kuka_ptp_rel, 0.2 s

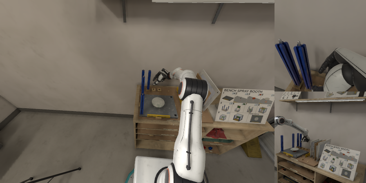R joints 9 53 66 48 46 -49, 872 54 157, 0 58 -82, 100 -1 0, 27, tips 21 33 177, 22 100 178, 9 62 105, -14 57 94, -31 55 85. Torso joints 551. Base. Camera 25 163 821, 72 6 -70, 8 -100 0

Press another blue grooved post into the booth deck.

PTP_REL {A1 -0.05, A2 1.27, A3 -2.25, A4 -1.22, A5 0.52, A6 1.26}
GRIP(26.7)
